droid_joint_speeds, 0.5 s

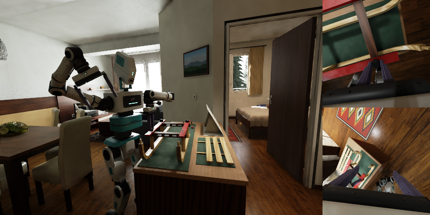R joints -5 115 32 80 -49 101 -129, 407 -435 445, 26 32 -91, -60 -69 -42, 128. L joints 93 5 -82 94 -86 98 -77, 381 -50 198, 0 0 -100, 23 -97 0, 30. Torso joints 389. Base. Camera 1105 -858 504, -60 79 -14, 80 60 -5

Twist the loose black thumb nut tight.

[0.00, 0.00, 0.00, 0.00, 0.00, 0.00, 0.00, 0.00, -0.02, -0.02, 0.02, -0.02, -0.02, 0.03, -2.07, 0.99, 0.000, 0.000, 0.000, 0.000]
